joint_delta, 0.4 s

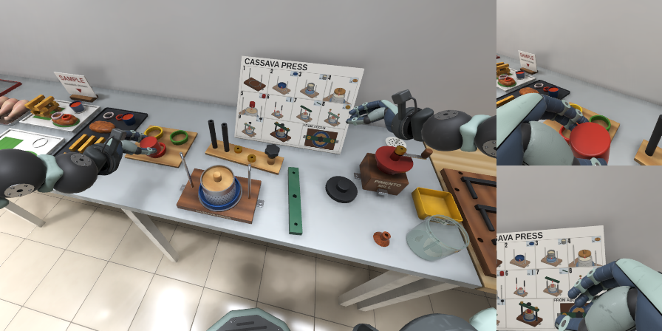R joints 142 81 53 116 43 11 -2, 547 -314 264, 47 66 -58, 81 -59 -1, 21, tips 13 23 104, 18 56 105, 4 55 105, -11 56 102. L joints 130 65 54 126 39 31 14, 547 216 214, 47 -62 -63, -80 -60 -1, 37, tips 12 -14 104, 19 -64 106, 5 -63 105, -8 -37 47. Torso joints 757. Base. Head -5 50. Camera 131 -7 606, 63 -6 -77, -9 -100 0

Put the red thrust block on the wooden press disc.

R501500501500502499501499t500500500i500500500m500500499r500500500 L509296559513627533765485t502483497i499509499m500509498r500500500 B500500500 E501500
